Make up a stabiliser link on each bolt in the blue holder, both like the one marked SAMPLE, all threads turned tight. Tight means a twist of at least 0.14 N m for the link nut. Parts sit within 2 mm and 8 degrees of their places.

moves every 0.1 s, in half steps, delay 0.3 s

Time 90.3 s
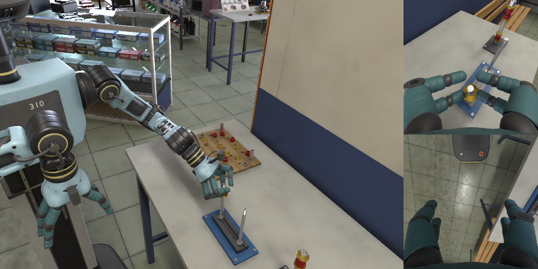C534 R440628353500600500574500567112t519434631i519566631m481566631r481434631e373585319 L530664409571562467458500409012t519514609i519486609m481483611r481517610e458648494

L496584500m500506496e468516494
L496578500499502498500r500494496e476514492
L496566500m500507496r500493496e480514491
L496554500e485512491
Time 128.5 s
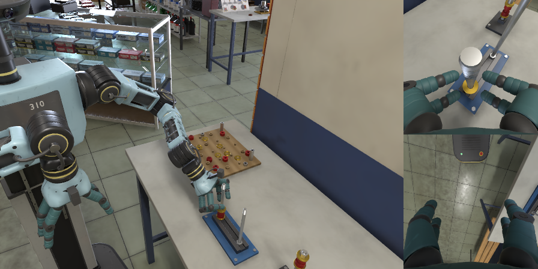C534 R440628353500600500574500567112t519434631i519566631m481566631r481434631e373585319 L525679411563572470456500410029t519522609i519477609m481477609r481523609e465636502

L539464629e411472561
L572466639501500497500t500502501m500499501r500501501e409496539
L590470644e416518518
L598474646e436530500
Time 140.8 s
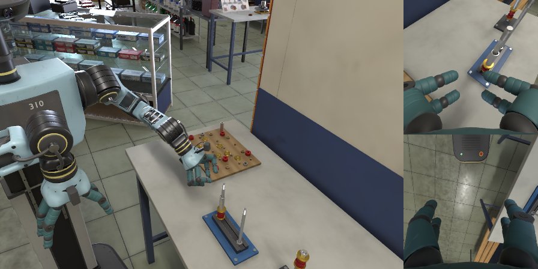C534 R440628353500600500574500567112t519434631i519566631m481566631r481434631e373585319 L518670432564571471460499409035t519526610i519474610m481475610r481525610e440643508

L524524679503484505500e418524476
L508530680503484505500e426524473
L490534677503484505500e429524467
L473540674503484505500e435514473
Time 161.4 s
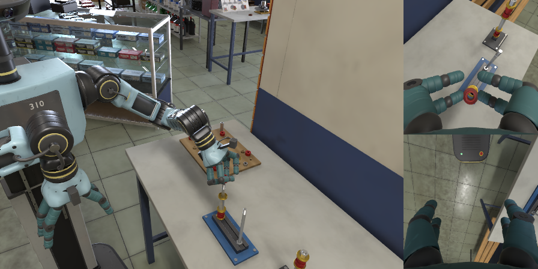C534 R440628353500600500574500567112t519434631i519566631m481566631r481434631e373585319 L531651409557578473456501410018t519517609i519483609m481482609r481518609e472642487

hold
L497504499m500507497
L497508499r500493497
L497510499498500501500
L497510499
L497510499r500493496
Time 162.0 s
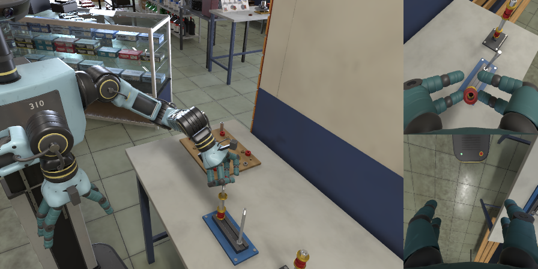C534 R440628353500600500574500567112t519434631i519566631m481566631r481434631e373585319 L531652409557578473457501410018t519517609i519483609m481482609r481518609e472642487

L497510499
L497514499
L497520499
L496532500
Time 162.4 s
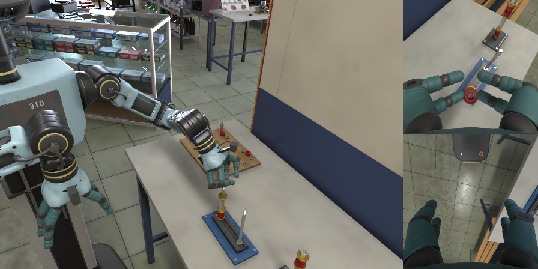C534 R440628353500600500574500567112t519434631i519566631m481566631r481434631e373585319 L531654408556578473457500410018t519517609i519483609m481482610r481518610e471642487

L497542502m500507496
L498546501
L498546501m500508496
L497538499r500492496
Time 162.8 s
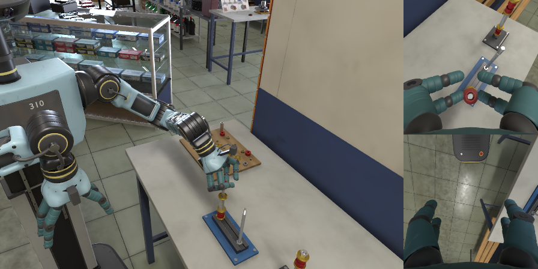C534 R440628353500600500574500567112t519434631i519566631m481566631r481434631e373585319 L531657408556578472457500410018t519517609i519483609m481482610r481518609e470643487

L497528499t500506500i500494500m500502497r500498496
L497518499t500508500i500492500m500499497r500501496
Li500493500m500498497r500502497
Lm500497498r500503498
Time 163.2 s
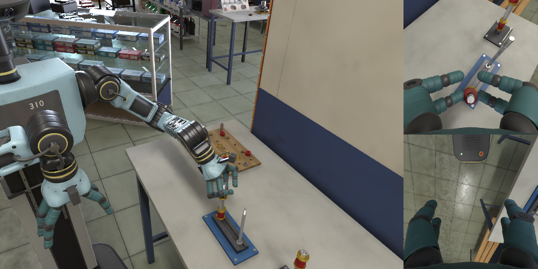C534 R440628353500600500574500567112t519434631i519566631m481566631r481434631e373585319 L531664408557578472457500410018t519517609i519483609m481483609r481518609e467645488

Lt500501500m500497499r500503500
Lm500496501r500504501
Lm500496502r500504502
Lr500503502
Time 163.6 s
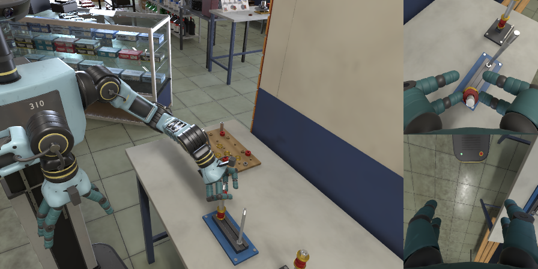C534 R440628353500600500574500567112t519434631i519566631m481566631r481434631e373585319 L532666408556578472457500410033t519525609i519476609m481480607r481520606e466646488

Lm500498502r500502502
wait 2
L497482502e510492501
L497464502i500501500m500501500r500499500e518488498
L496440500t500497499i500504499m500504499r500496499e527482494
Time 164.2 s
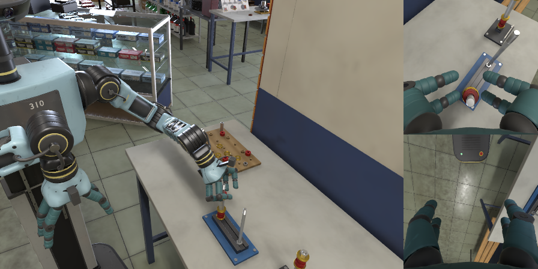C534 R440628353500600500574500567112t519434631i519566631m481566631r481434631e373585319 L531666408556578472457500410033t519525609i519475609m481475609r481525609e466646488

L497420502t500499500i500501500m500501500r500499500
L500404519502498499500t500497499i500504498m500504498r500496498
L502402544500494500500t500500501i500499500m500499500r500501500
L507432586500490500500
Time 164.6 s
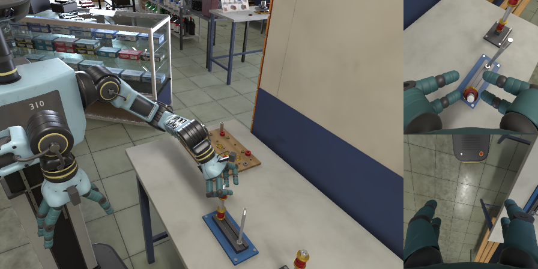C534 R440628353500600500574500567112t519434631i519566631m481566631r481434631e373585319 L531659408557578472457500410030t519523609i519477609m481477609r481523609e469644488

L512472623500486500500i500499501m500499501r500501501
L514514648500482500500
L516540658502480499500t500500499
L516560663502478499500
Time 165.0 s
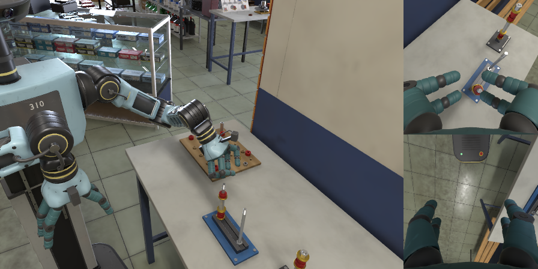C534 R440628353500600500574500567112t519434631i519566631m481566631r481434631e373585319 L533647419558578474460499408030t519523610i519477609m481477609r481523609e468642491

L518570662504478500500e391522541
L517578660504480500500e396514533
L516584658504480500500e404508528
L513590655503480498500e412508518
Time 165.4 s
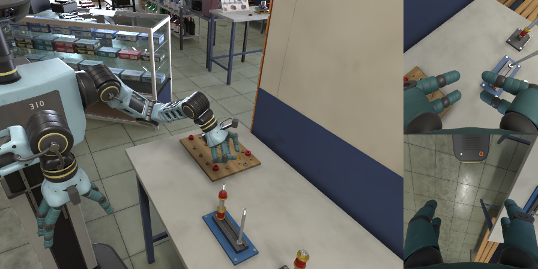C534 R440628353500600500574500567112t519434631i519566631m481566631r481434631e373585319 L536655443560577479469498405030t519523609i519477609m481477609r481523609e451648499

L513594651502480499500e427506511
L511592640502482499500e440504507
L508588625502484499500e456502505
L506582606502486499500
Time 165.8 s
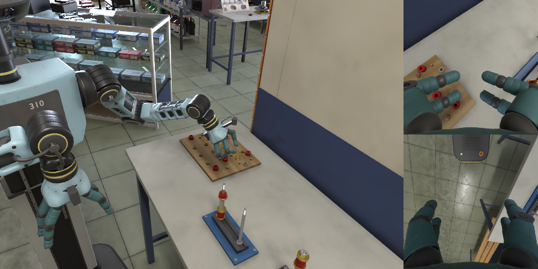C534 R440628353500600500574500567112t519434631i519566631m481566631r481434631e373585319 L539667464561578485478499403030t519523609i519477609m481477609r481523609e440649502

L504574585502488499500
L501562561
L500548540
L498530523
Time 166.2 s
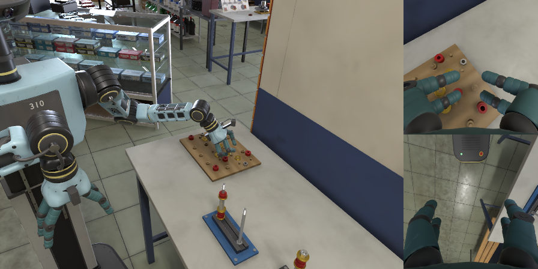C534 R440628353500600500574500567112t519434631i519566631m481566631r481434631e373586319 L541682484562578490486499401030t519523609i519477609m481477609r481523609e432649503

L498516511502498499500
hold
hold
hold
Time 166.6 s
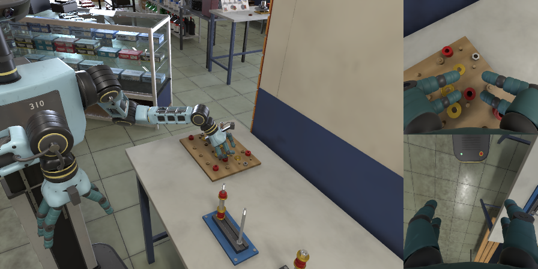C534 R440628353500600500574500567112t519434631i519566631m481566631r481434631e373586319 L541688489563578492488499401030t519523609i519477609m481477609r481523609e431650502

hold
L497506499
L497514499
L497522499
L497528499
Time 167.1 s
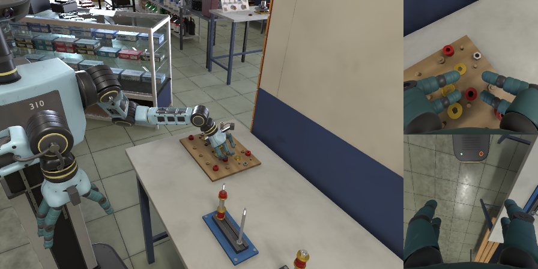C534 R440628353500600500574500567112t519434631i519566631m481566631r481434631e373586319 L541688489563577493488500401030t519523609i519477609m481477609r481523609e430650502

L497528499
L497526499
L498520501
L498514501
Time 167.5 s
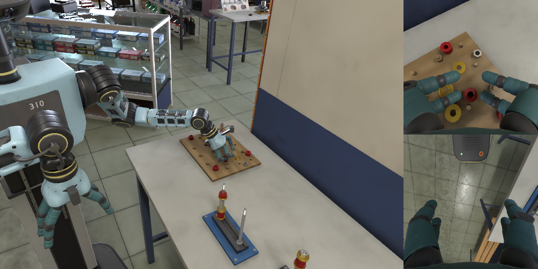C534 R440628353500600500574500567112t519434631i519566631m481566631r481434631e373586319 L541693489563578493488500401030t519523609i519477609m481477609r481523609e430651501

hold
hold
hold
Lt500495500i500505500m500505500r500495500
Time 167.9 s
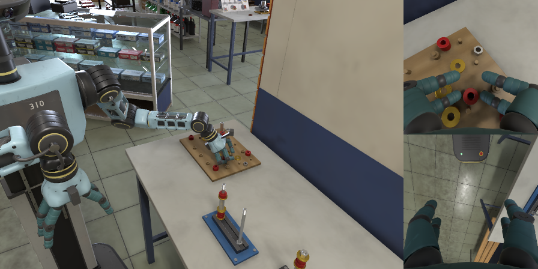C534 R440628353500600500574500567112t519434631i519566631m481566631r481434631e373586319 L541696489563578493488500401030t519523609i519477609m481477609r481523609e430652500

hold
Li500505500m500505500r500495500
Lt500499500i500502499m500503499r500498499
Lt500497498i500506496m500506496r500494496
Lt500495496i500509494m500510493r500490493
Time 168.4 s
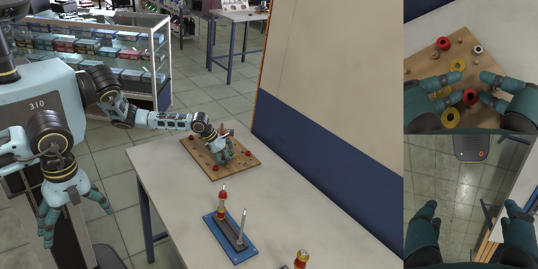C534 R440628353500600500574500567112t519434631i519566631m481566631r481434631e373586319 L541696489563577493488500401022t519519609i519481609m481480609r481520609e430652500

Li500508495
Lt500498499i500504498m500508496r500492496
Lt500502502i500494504m500500501r500499501
Lt500503503
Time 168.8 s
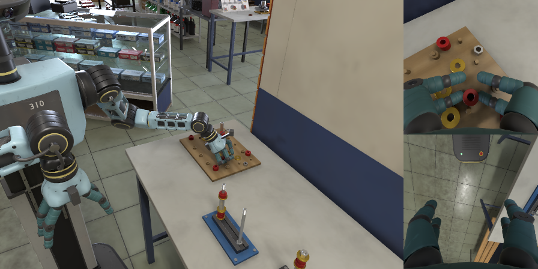C534 R440628353500600500574500567112t519434631i519566631m481566631r481434631e373586319 L541696489563577493488500401012t519515606i519487605m481482608r481518608e430652500

Lm500501501r500498501
Lt500501501i500497502
hold
L497496499m500503500r500497499
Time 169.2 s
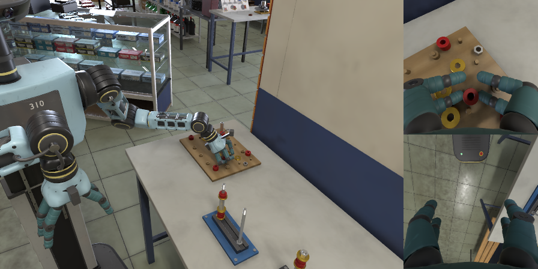C534 R440628353500600500574500567112t519434631i519566631m481566631r481434631e373586319 L541696489563577493488500401017t519517609i519484608m481481609r481519610e430652500

L497484499
L498468497m500503499
L495450482500502500500m500504498r500496498e505490511
L492436462500504500500
L489426434500508500500
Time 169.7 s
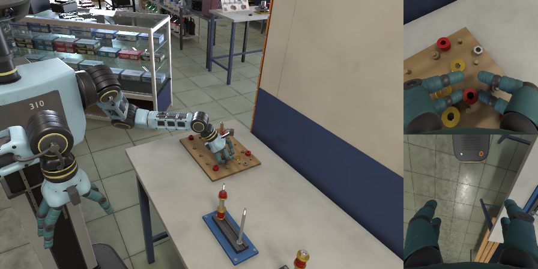C534 R440628353500600500574500567112t519434631i519566631m481566631r481434631e373586319 L541695489563577493489500401018t519517609i519483609m481481611r481519610e430652500

L487418409500510500500m500504497
L484414385500514500500r500495497
L483412369500516500500m500505497e543500494
L481412358500518500500e557498492
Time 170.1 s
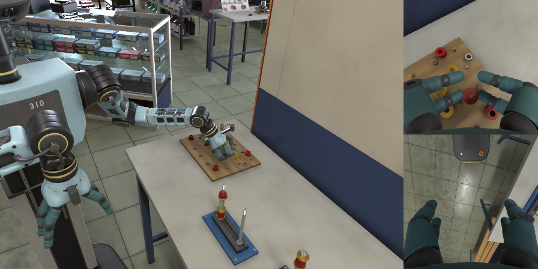C534 R440628353500600500574500567112t519434631i519566631m481566631r481434631e373585319 L540685483563578491486500401018t519517609i519483609m481482610r481518610e431650501

L479414352500518500500e571496488
L478418350498518501500m500505497r500495497
L477420349498518501500
L476424347498520501500r500494496
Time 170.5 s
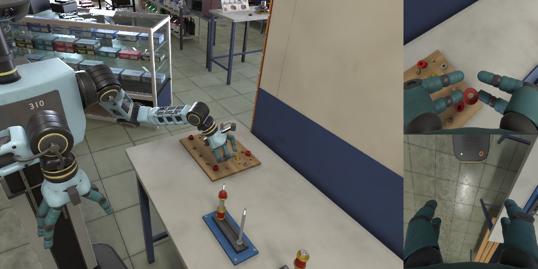C534 R440628353500600500574500567112t519434631i519566631m481566631r481434631e373585319 L538672462562578487478501402018t519517609i519483609m481482610r481518610e436651500

L476426347500520500500
L479434355500520500500m500505497e606478451
L481442365500518500500e600474448
L482456383498516501500m500506497r500494496e583476447
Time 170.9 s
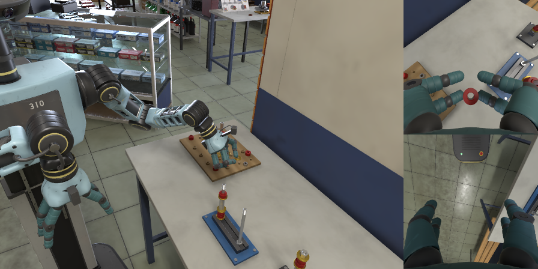C534 R440628353500600500574500567112t519434631i519566631m481566631r481434631e373585319 L535660438560578481469500405018t519517609i519483609m481482609r481518610e449650496

L484470401498512501500
L488488425497510499500
L490500447
L491504468m500506496r500493496
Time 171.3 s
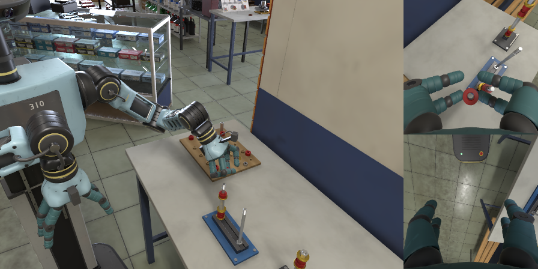C534 R440628353500600500574500567112t519434631i519566631m481566631r481434631e373585319 L533651417558578476461501408018t519517609i519483609m481482609r481518609e465647489

L495504484m500507496
L496502493500502500500
hold
hold
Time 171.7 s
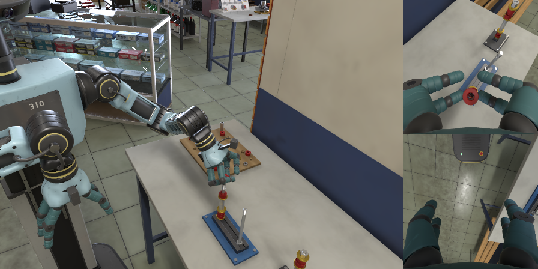C534 R440628353500600500574500567112t519434631i519566631m481566631r481434631e373585319 L532651409557578474458500409018t519517609i519483609m481482609r481518609e470646483

hold
L497502499
L496506500
L496508500
L496508500m500508496
L497508499r500492496
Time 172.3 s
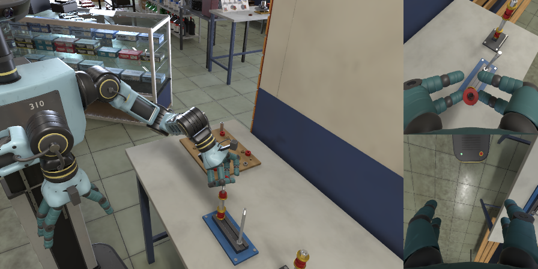C534 R440628353500600500574500567112t519434631i519566631m481566631r481434631e373585319 L532652408557578473457500410018t519517609i519483609m481482609r481518609e470646483

L497510499
L498516501
L497522502
L497530502
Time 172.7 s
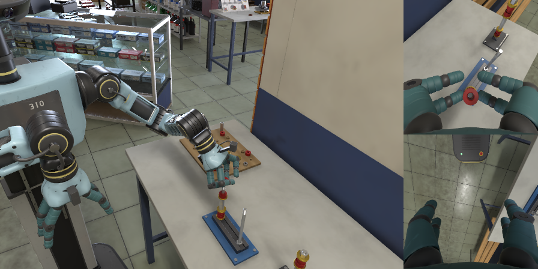C534 R440628353500600500574500567112t519434631i519566631m481566631r481434631e373585319 L531653408557578473457500410018t519517609i519483609m481482609r481518609e469647483

L496534500r500492495
L497530499
L497524499t500506500i500494500m500502496r500498496
L497516499t500507501i500493501m500499497r500500497
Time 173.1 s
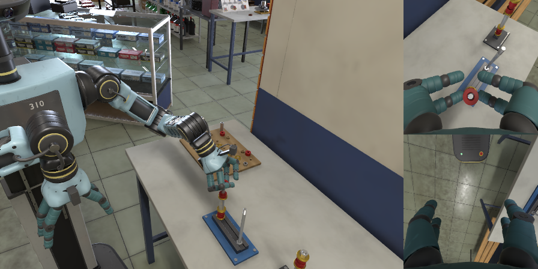C534 R440628353500600500574500567112t519434631i519566631m481566631r481434631e373585319 L531657408557578473457500410018t519517609i519483609m481482609r481518609e468648484

Lm500498497r500501496
Lt500503500m500498498r500502498
Li500498500m500497500r500503499
Lm500497501r500503501
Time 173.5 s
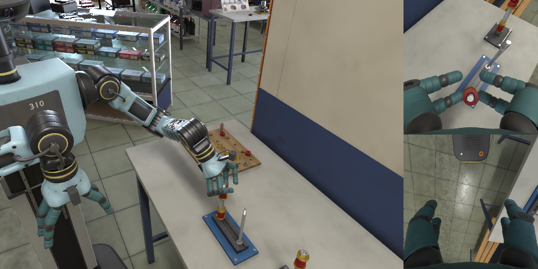C534 R440628353500600500574500567112t519434631i519566631m481566631r481434631e373585319 L531661408557578473457500410026t519521609i519479609m481482608r481519608e466649484

Lm500496502r500504502
Lm500497502r500503503
hold
hold
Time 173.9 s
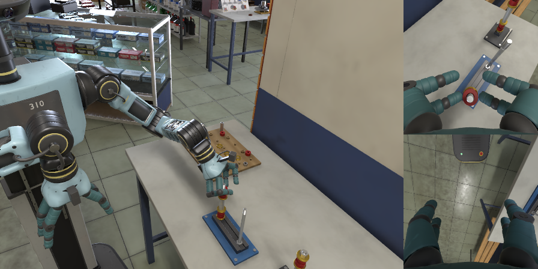C534 R440628353500600500574500567112t519434631i519566631m481566631r481434631e373585319 L532662408557578473457500410032t519524609i519476609m481479607r481521606e465649484

L485486507
L473472513e500494514
L460454526e495490522
L454444543498500501500e489490531
L471452580499500503500e468494546
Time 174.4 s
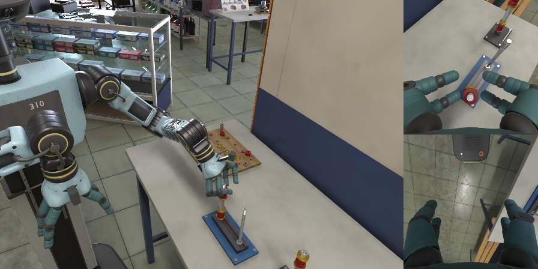C534 R440628353500600500574500567112t519434631i519566631m481566631r481434631e373585319 L530660409557578473457500410033t519524609i519475609m481476609r481524609e465649485

L491468617500500504500
L516490648503502505500
L533508667
L538522675505500504500
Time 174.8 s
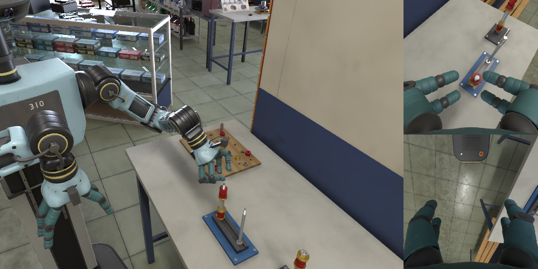C534 R440628353500600500574500567112t519434631i519566631m481566631r481434631e373585319 L525653419556578472457499410033t519524609i519475609m481476609r481524609e460648492

L537532681
L531540682505498504500e426496533
L522546683505498504500e431492530
L510552683505498504500e436490526
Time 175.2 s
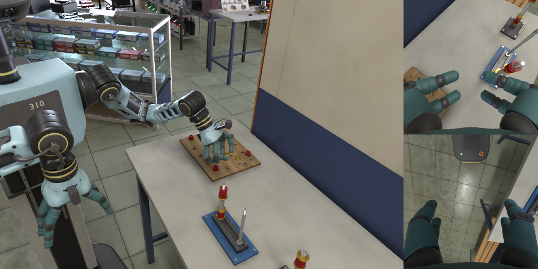C534 R440628353500600500574500567112t519434631i519566631m481566631r481434631e373586319 L530655442554579472456499410033t519524609i519475609m481476609r481524609e450649498

L500556683505500504500
L489560680503500505500
L478562678
L466566673503498505500
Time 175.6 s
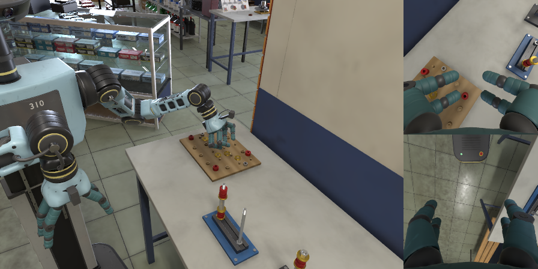C534 R440628353500600500574500567112t519434631i519566631m481566631r481434631e373585319 L534662470552581473455499410033t519524609i519475609m481476609r481524609e439648503

L454568669505498504500
L446568658
L442568644505500504500
L444564621
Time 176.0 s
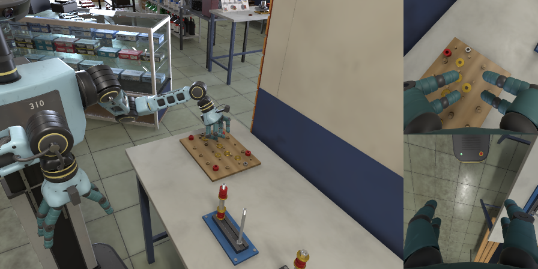C534 R440628353500600500574500567112t519434631i519566631m481566631r481434631e373585319 L531672497549583474455499411033t519524609i519475609m481476609r481524609e431647505

L449558599
L460550571
L470542545
L481528526
